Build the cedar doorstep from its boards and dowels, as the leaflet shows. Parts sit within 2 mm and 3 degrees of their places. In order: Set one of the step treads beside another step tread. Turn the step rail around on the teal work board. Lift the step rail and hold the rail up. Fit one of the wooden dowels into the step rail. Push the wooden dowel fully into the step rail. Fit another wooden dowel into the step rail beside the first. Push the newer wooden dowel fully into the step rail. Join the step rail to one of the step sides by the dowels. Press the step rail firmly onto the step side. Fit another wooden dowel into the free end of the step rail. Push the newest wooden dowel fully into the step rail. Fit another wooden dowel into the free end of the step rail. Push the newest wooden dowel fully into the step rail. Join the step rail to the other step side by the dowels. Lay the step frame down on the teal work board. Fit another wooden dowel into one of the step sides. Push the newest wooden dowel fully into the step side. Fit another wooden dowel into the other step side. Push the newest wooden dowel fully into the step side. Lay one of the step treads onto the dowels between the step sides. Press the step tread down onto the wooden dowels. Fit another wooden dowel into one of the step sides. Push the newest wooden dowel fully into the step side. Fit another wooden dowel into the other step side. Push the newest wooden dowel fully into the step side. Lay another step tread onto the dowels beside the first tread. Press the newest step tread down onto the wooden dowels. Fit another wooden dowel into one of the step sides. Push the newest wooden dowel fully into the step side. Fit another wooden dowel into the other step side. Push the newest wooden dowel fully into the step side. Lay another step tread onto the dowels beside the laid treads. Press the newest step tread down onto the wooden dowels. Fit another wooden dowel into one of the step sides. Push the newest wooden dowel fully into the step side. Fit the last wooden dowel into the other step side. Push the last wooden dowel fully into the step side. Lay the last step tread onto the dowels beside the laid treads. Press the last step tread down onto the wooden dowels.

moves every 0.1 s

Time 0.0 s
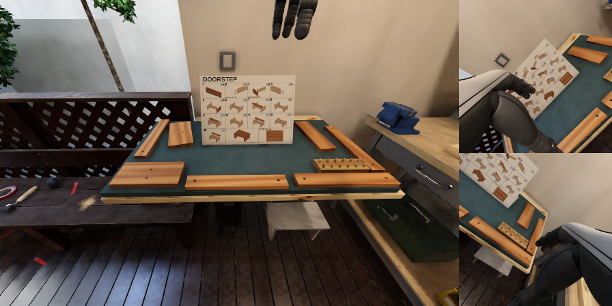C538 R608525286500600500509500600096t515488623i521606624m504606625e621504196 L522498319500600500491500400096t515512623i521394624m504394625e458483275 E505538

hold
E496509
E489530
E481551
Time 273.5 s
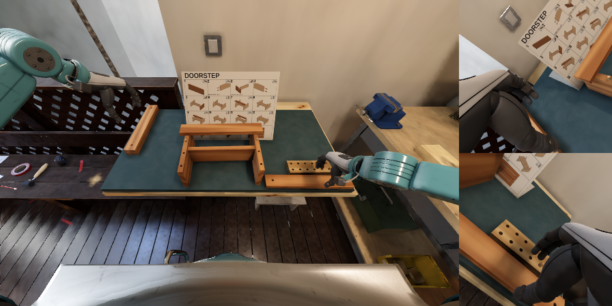C552 R586621320500600500502500600061t515509625i521584625m504584625e634546247 L417576355500600500468500405072t515497624i521410625m504410625e379553272 E500552

R502511499
hold
hold
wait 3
R500499500
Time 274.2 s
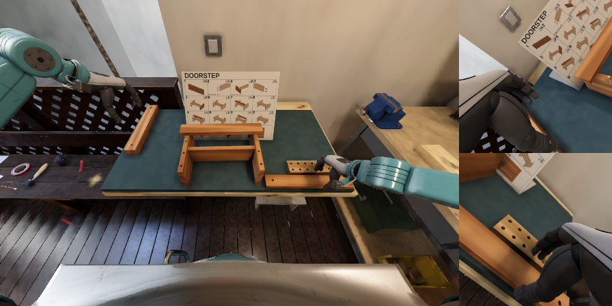C552 R586624320500600500502500600061t515509625i521584625m504585625e634547247 L417576355500600500468500405072t515497624i521410625m504410625e379553273 E500552

hold
hold
R500501500
R500508500
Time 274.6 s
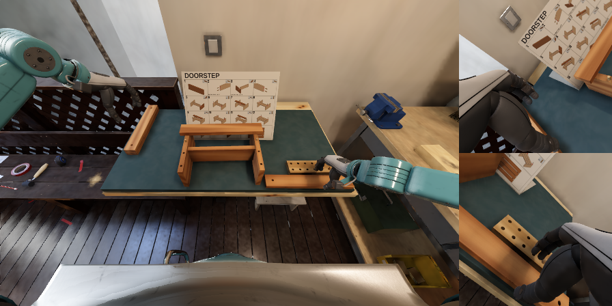C552 R586624320500600500502500600061t515509625i521584625m504585625e634547247 L417576355500600500468500405072t515497624i521410625m504410625e379553273 E500552

R500515500
R499516501e498504507
R500514500
R500510499
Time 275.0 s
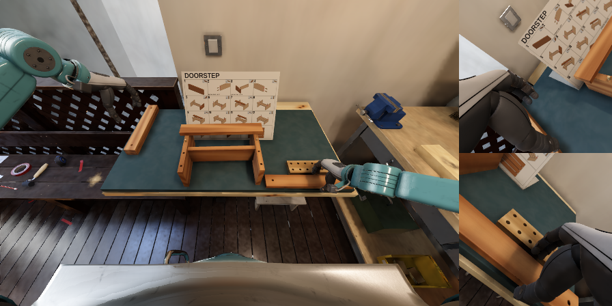C552 R586630320500600500502500600061t515509625i521584625m504585625e633549250 L417576355500600500468500405072t515497624i521410625m504410625e379553272 E500552

R500508497
R500504495
R500502495
R500503497m500499500
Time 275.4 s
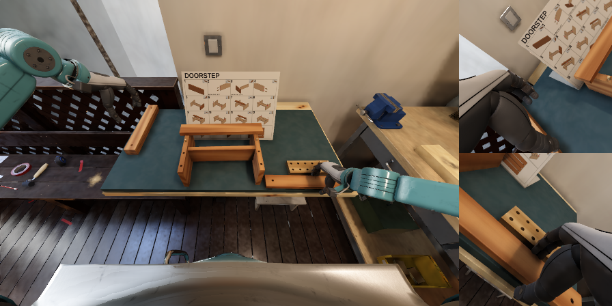C552 R586632319500600501502499600062t515509625i521585625m504586625e633549249 L417576355500600500468500405072t515497624i521410625m504410625e379553273 E500552

R500505499
R500509500m500498500
R500511499
R500510498i500498500
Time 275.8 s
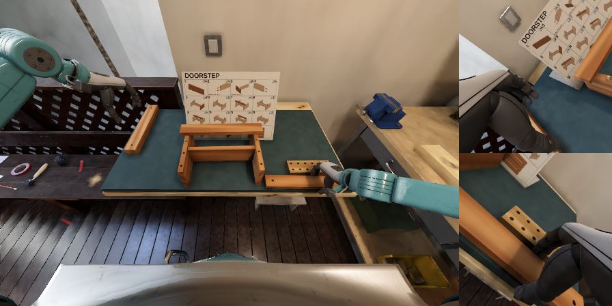C551 R586633320500600502502498600061t515509625i521586625m504584624e633550250 L417576355500600500468500405072t515497624i521410625m504410625e379553273 E500552

hold
R501508497497500500500
Ri500497500m500500502
hold
R501507497
R501501497i500497500m501501502
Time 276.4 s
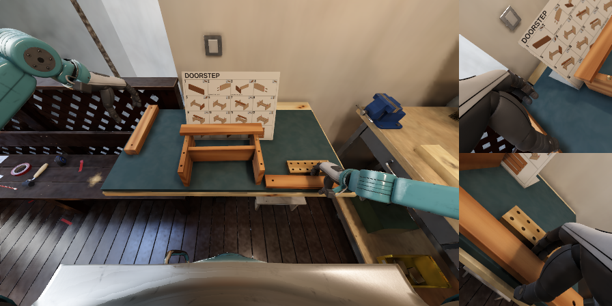C551 R586633320501600503501497600061t515509625i521585625m504584625e633550250 L417576355500600500468500405072t515497624i521410625m504410625e379553273 E500552

R501494497
R500484501
R500478502m500500499
R500480503i500501500
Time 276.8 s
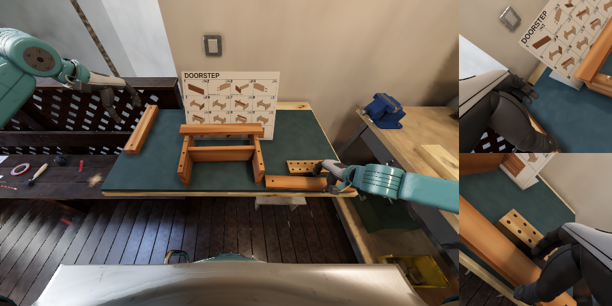C552 R586627319500600500501500600060t515509625i521583625m505584626e634548248 L417576355500600500468500405072t515497624i521410625m504410625e379553273 E500552

R500486503
R500492502
R500497501i500501500
hold
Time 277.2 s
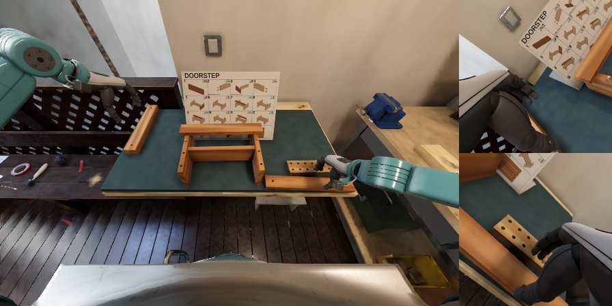C552 R586623320500600500501500600060t515509625i521584625m505584625e634546248 L417576355500600500468500405072t515497624i521410625m504410625e379553273 E500552

hold
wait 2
R500508498500501500500
R499516495500503500500
R499517495
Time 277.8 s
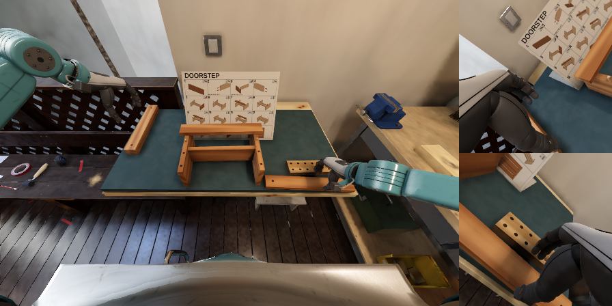C552 R586627319500600500503500600060t515509625i521584625m505584625e634548248 L417576355500600500468500405072t515497624i521410625m504410625e379553273 E500552

R500514497
R500511499501501500500
R500510500
R500507501
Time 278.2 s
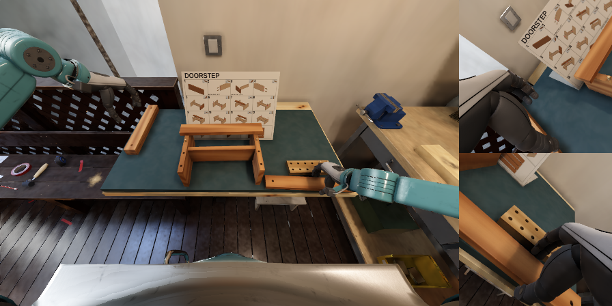C552 R586631318500600501505499600060t515509625i521584625m505584625e633550249 L417576355500600500468500405072t515497624i521410625m504410625e379553273 E500552

R500505501
R500506501
R500508500
R500507499
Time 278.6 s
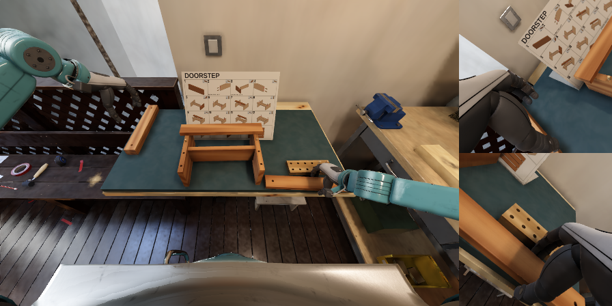C551 R586634319500600502505498600060t515509625i521584625m504583625e633551250 L417576355500600500468500405072t515497624i521410625m504410625e379553273 E500552

hold
Rm499501501
hold
Rt500502500i500497500m500498501
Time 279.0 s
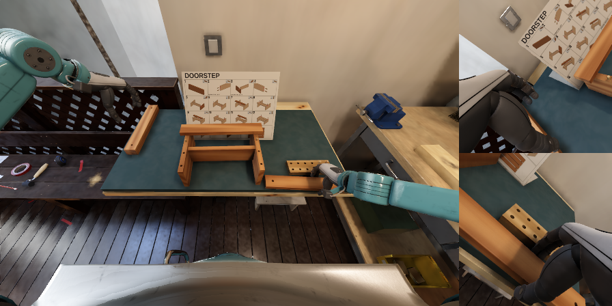C551 R586634319500600503505497600060t515509625i521584625m504583625e633551250 L417576355500600500468500405072t515497624i521410625m504410625e379553273 E500552

Rt500508500i500491500m500493500
Rt500511500i500488500m500488500
Rt500511500i500499500m500488500
Rt500498500i500504500m500492501
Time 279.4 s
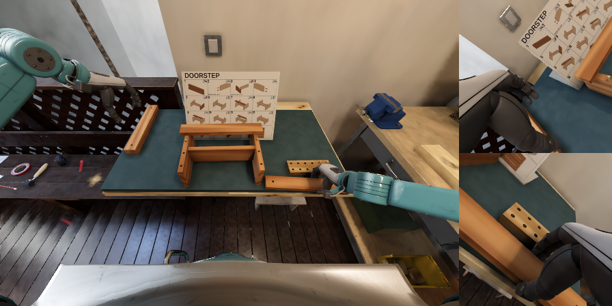C552 R586634319500600502505498600049t515514625i521579625m504577626e633551250 L417576355500600500468500405072t515497624i521410625m504410625e379553272 E500552

Rt501510498i500493499m500500499
Rt501521496i500484498m500495498
R500501500t502531493i499479496m501493497
Rt502529493i499482496
